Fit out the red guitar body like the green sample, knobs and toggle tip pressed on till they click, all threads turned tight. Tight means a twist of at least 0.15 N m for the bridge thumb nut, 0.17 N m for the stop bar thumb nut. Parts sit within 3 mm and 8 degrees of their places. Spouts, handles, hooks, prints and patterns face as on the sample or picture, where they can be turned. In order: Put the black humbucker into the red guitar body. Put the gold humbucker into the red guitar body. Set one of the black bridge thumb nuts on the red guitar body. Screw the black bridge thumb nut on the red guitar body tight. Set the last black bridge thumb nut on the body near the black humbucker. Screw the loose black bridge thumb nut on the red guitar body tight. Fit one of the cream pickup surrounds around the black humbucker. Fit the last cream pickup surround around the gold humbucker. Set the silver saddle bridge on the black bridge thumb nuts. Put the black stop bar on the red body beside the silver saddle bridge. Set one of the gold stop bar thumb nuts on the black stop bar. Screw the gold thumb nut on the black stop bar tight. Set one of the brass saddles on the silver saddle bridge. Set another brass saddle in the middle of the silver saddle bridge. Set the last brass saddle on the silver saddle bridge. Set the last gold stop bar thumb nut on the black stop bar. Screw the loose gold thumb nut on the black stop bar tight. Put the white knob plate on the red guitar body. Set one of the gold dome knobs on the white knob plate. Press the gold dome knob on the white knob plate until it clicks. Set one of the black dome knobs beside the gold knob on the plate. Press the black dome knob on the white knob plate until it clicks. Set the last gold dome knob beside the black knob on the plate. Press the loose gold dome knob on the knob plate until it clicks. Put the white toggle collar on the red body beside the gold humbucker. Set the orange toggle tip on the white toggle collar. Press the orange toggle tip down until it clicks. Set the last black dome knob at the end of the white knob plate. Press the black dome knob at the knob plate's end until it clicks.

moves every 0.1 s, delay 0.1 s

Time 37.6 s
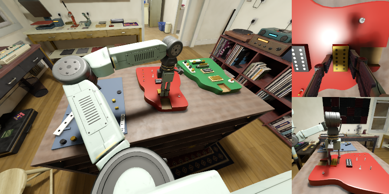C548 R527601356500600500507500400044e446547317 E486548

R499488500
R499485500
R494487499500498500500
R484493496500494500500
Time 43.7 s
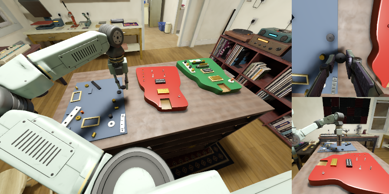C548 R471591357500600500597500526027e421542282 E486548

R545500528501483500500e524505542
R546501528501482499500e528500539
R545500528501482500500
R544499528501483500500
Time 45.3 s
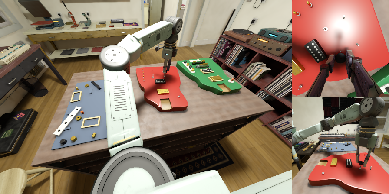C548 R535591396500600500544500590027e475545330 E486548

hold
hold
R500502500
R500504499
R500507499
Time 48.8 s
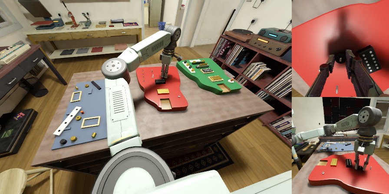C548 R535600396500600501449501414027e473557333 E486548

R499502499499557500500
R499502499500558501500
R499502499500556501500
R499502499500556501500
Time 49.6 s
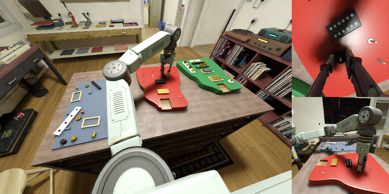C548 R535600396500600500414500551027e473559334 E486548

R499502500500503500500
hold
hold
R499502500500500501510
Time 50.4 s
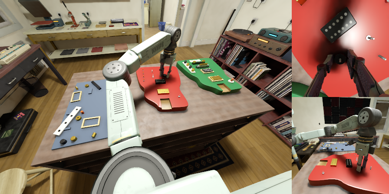C548 R535601396500600500417500555036e473560334 E486548

R500500500500477500500
R500500500500456500500e500502500
R500500500500446499500
R501500500500444499500
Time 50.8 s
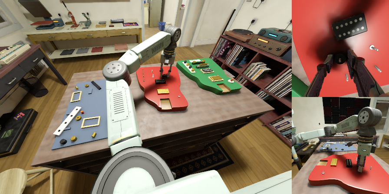C548 R535600396500600500401500517036e473560334 E486548

R500500500500442500500
R500500500500441500500
R500500500500442500500
R500500500500443500500
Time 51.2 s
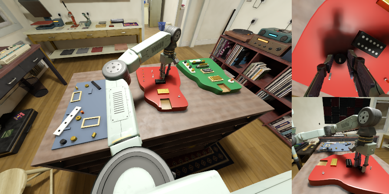C548 R535600396500600500421500439036e473559333 E486548

R500500500500443500500
R500500500500442500500
R500500500500442500500
R500500500500442499500
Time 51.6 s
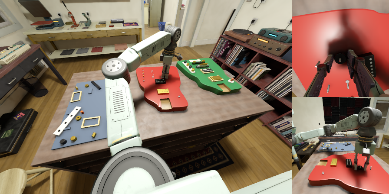C548 R535600396500600500491500400036e473557333 E486548

R500500500500442499500
R500500500500441500500
R500500500500442500500
R500500500500442500500
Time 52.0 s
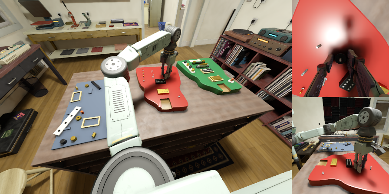C548 R535600396500600500568500426036e473555333 E486548

R500500500500442500500
R500499500500442500500
R500500500500442500500
R500500500500443500500
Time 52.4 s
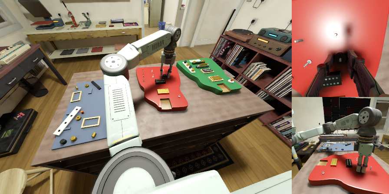C548 R535600396500600500600500500036e473552332 E486548

R500500500500442500500
R500499500500443500500e500496498
R500500500500442500500
R500501500500442500500
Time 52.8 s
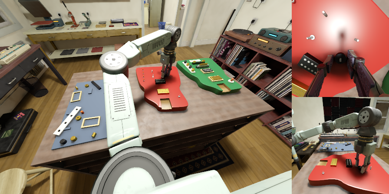C548 R535600396500600500568500573036e473549331 E486548

R500500500500442500500
R500499500500446499500
R500500500500466499500
R500500500500486500500
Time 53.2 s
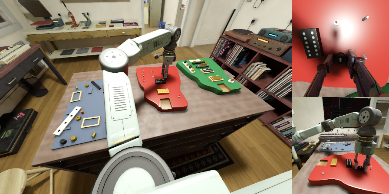C548 R535600396500600500496500600036e473547330 E486548

R500500500
R500500500500500500464
hold
hold
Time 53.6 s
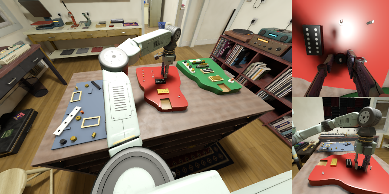C548 R535600396500600500491500600032e473546330 E486548

hold
hold
hold
R500500500500504500500
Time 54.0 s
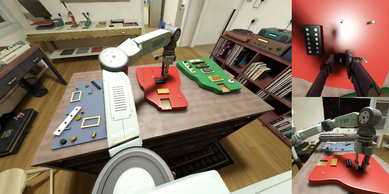C548 R535600396500600500491500600027e473546330 E486548

R500500500500523500500
R500500500500545500500
R500500500500555500500
R500500500500558500500
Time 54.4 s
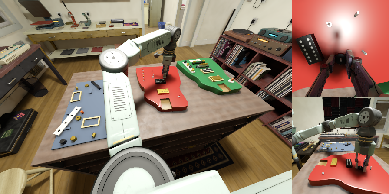C548 R535600396500600500532500595026e473548330 E486548

R500500500500559500500
R501500500500558500500
R501500500500559500500
R501500499500559500500
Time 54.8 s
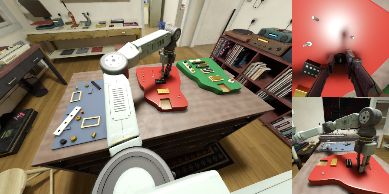C548 R535600396500600500592500540026e473551331 E486548

R500500499500559500500
R500499499500559500500
R500499499500558500500
R500499499500559500500
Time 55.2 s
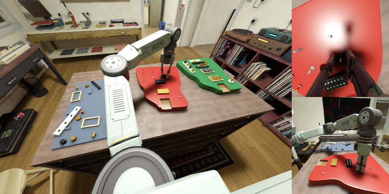C548 R535600396500600500591500459026e473553332 E486548

R500499499500560500500
R500499499500559500500
R500499499500558500500
R500499499500559500500
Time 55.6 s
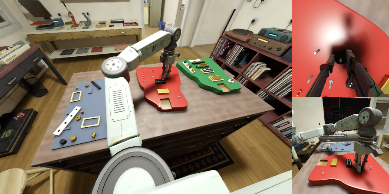C548 R535600396500600500530500405026e473555333 E486548

R499499499500558500500
R499499499500558500500
R499499499500558500500
R499499499500559500500
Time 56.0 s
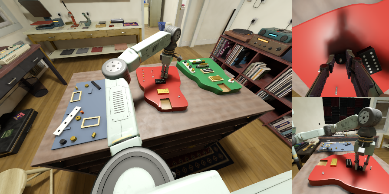C548 R535600396500600500449500414026e473557333 E486548

R499499500500558500500
R499499500500558500500
R499499500500558500500
R499499500501558500500
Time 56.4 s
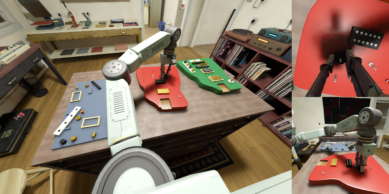C548 R535600396500600500402500481026e473559334 E486548

R499499500501558500500
R499499500500554500500
R499499500500536500500
hold
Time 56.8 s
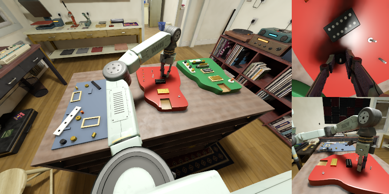C548 R535600396500600500417500555026e473560334 E486548

hold
R500499501500500500500
hold
hold
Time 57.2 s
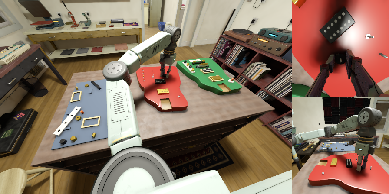C548 R535600396500600500420500560026e473560334 E486548

R499499500500499500510
R499499500500499500509
hold
R501500500500500500500
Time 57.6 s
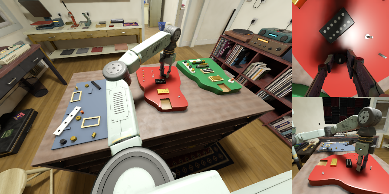C548 R535600396500600500420500559036e473560334 E486548

R501500500500496500500
R501500500500477500500
R500500500500456500500
R500500500500445500500e499489497
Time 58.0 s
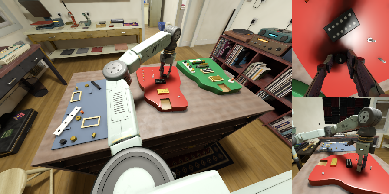C548 R535600396500600500409500541036e473560334 E486548

R500500500500442500500
R500500500500442500500
R500501500500442500500
R500500501500443500500
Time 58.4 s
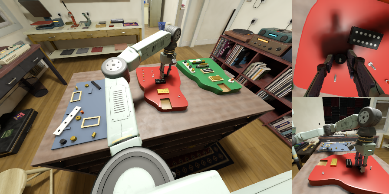C548 R535600396500600500408500461036e473556333 E486548

R500499500500442500500
R500500500500442500500
R500500500500441500500
R500500500500443500500
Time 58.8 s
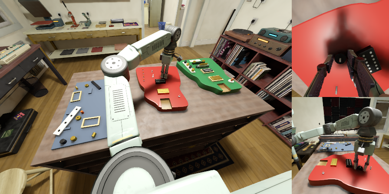C548 R535600396500600500468500405036e473554332 E486548

R500500500500443500500
R500500500500441500500
R500500500500442500500
R500500500500442500500e499498499
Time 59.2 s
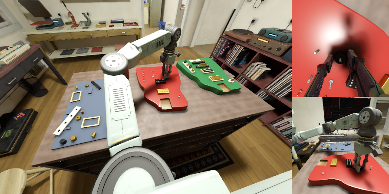C548 R535600396500600500548500412036e473551332 E486548

R500499500500441500500
R500500500500443500500
R500500500500443500500
R500500499500443500500
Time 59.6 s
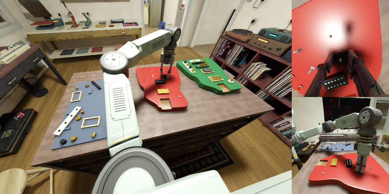C548 R535600396500600500597500476036e473550331 E486548

R500500500500441500500
R500500500500442500500
R500500500500442500500
R500500500500441500500
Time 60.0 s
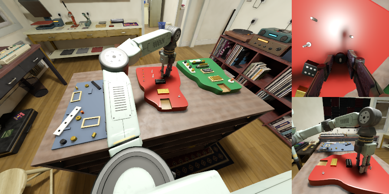C548 R535600396500600500583500556036e474546330 E486548

R500499500500441500500e501496498
R500500500500441500500
R500500500500442500500e499503501
R500500500500442500500
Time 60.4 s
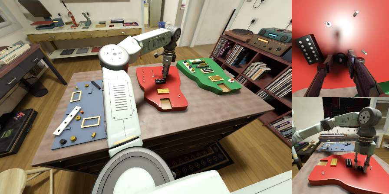C548 R535600396500600500514500599036e474544329 E486548

R500501500500446500500
R500500500500466500500
R500499500500485500500
hold
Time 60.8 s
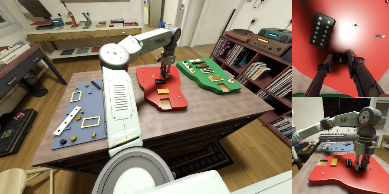C548 R535600396500600500454500589036e474543329 E486548

R500500500500500500464
hold
hold
hold
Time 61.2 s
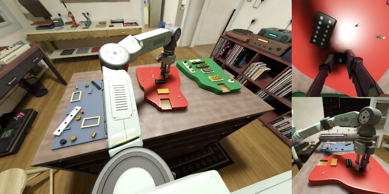C548 R535600396500600500453500588028e474543329 E486548

hold
hold
R500500500500504500500
R500500500500523500500
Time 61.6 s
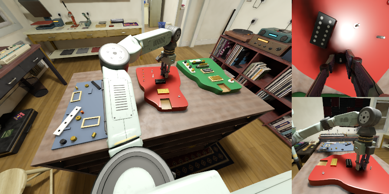C548 R535600396500600500454500589027e474543329 E486548

R500500500500544500500
R500500500500555500500
R500500500500558500500
R500500500500558500500
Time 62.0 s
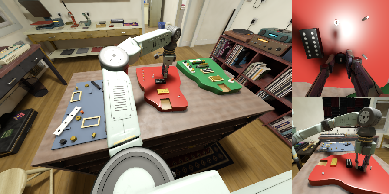C548 R535600396500600500513500599027e474545330 E486548

R500500500500559500500
R500500500500557500500
R500500500500558500500
R500500500500559500500
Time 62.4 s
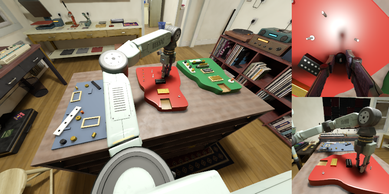C548 R535600396500600500582500557027e473549331 E486548

R500500500500558500500
R500500500500557500500
R500500500500558500500
R500500500500558500500
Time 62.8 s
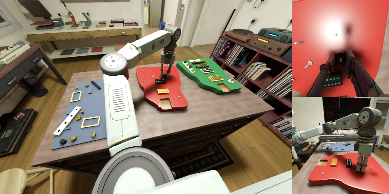C548 R535600396500600500597500477027e473552332 E486548

R500500499500559500500
R500500499500559500500
R500500499500558500500
R500500499500557500500
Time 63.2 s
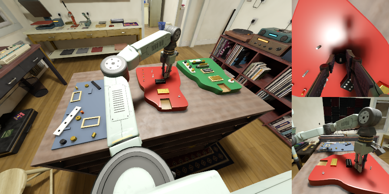C548 R535600396500600500548500412027e472554332 E486548

R500500499500559500500
R500500499500558501500
R500500499500557501500
R500500499500558500500
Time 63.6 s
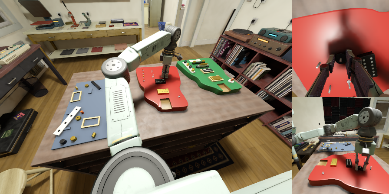C548 R535600396500600500468500405027e473556333 E486548

R499500499500559500500
R499500499500559500500
R499500499500557500500
R499500499500558500500
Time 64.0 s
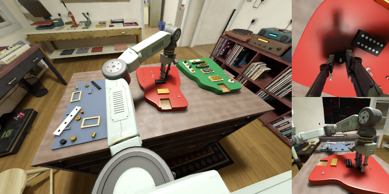C548 R535600396500600500408500460027e473558333 E486548

R499499500500558500500
R499499500500559500500
R499499500500555500500
R499499500500535500500
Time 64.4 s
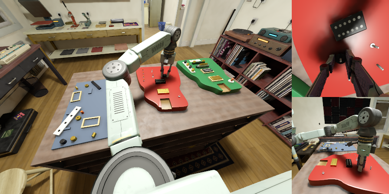C548 R535600396500600500409500541027e473559334 E486548

hold
R499499500500502500500
hold
R499499500500500500510
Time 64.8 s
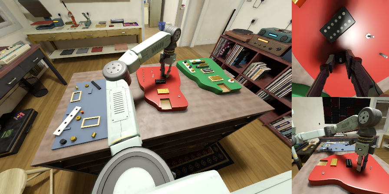C548 R535600396500600500420500560027e473560334 E486548

R499499500500499500509
hold
hold
R501501500500496500500
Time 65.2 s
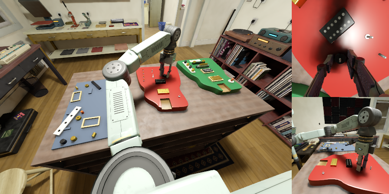C548 R535600396500600500419500559036e473559334 E486548

R500501500500477500500
R500500500500456500500e501501501
R500499500500445500500
R501500500500443500500
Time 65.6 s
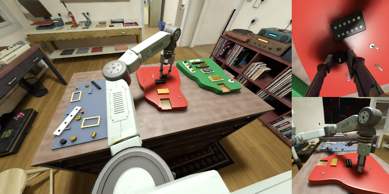C548 R535600396500600500402500521036e473559334 E486548

R500500500500442500500
R500500500500443500500
R500500500500442500500
R500500500500441500500
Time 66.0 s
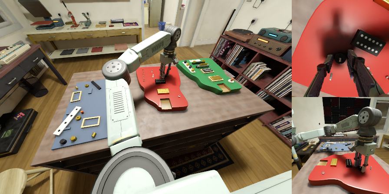C548 R535600396500600500418500443036e473558333 E486548

R500500500500441500500
R500500500500442500500
R500500500500442500500
R500500500500441499500
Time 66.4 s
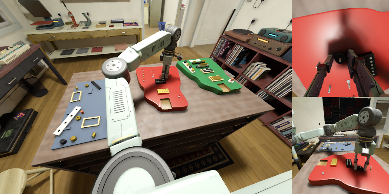C548 R535600396500600500488500401036e473556333 E486548

R500500500500443499500
R500500500500441500500
R500500500500442500500
R500500500500442500500
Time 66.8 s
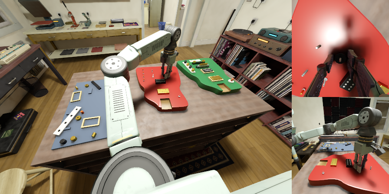C548 R535600396500600500566500425036e473554332 E486548

R499500500500443500500
R500500500500441500500
R500499500500443500500
R500500500500442500500e500497499
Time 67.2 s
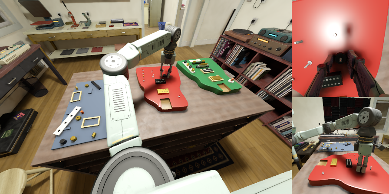C548 R535600396500600500600500498036e473551332 E486548

R500500500500442500500
R500500500500442500500
R500499500500442500500
R500500500500442500500
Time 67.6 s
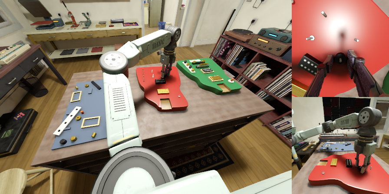C548 R535600396500600500569500572036e473550331 E486548

R500500500500441500500
R500500500500442500500
R500500500500442500500
R500500500500445499500
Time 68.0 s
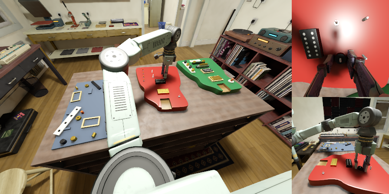C548 R535600396500600500493500600036e474546330 E486548

R500500500500464499500
R500500500500487500500
hold
R500500500500500500464
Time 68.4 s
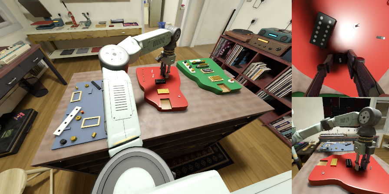C548 R535600396500600500453500588036e474544329 E486548

hold
hold
hold
hold
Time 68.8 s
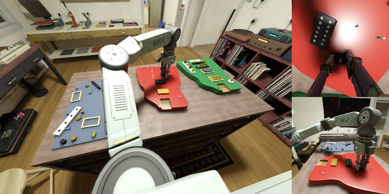C548 R535600396500600500453500588027e474544329 E486548

hold
R500500500500504500500
R500500500500524500500
R500500500500545500500
